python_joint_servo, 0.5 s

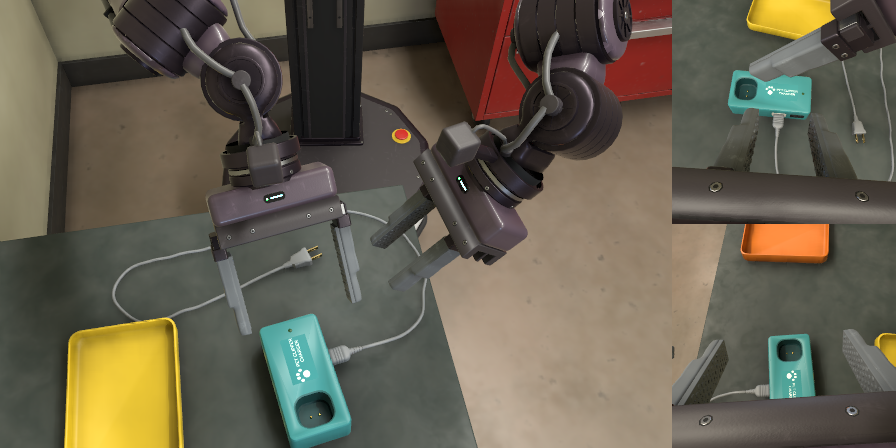R joints 84 7 -53 44 -60 -37 83, 788 -23 205, 66 21 -72, 30 -95 0, 94. L joints 108 16 -123 44 -30 55 81, 740 70 205, 21 -66 -72, -95 -31 0, 40. Torso joints 651. Camera 1090 9 786, -56 1 -83, 1 100 0
right.servo_j([1.463, 0.116, -0.918, 0.774, -1.045, -0.654, 1.449])
right.gripper.move(0.094)
left.servo_j([1.890, 0.287, -2.152, 0.764, -0.520, 0.959, 1.414])
left.gripper.move(0.040)
torso.move(0.651)

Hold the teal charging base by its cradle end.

right.servo_j([1.464, 0.116, -0.924, 0.770, -1.042, -0.648, 1.449])
left.servo_j([1.891, 0.287, -2.162, 0.769, -0.503, 0.960, 1.427])
torso.move(0.610)
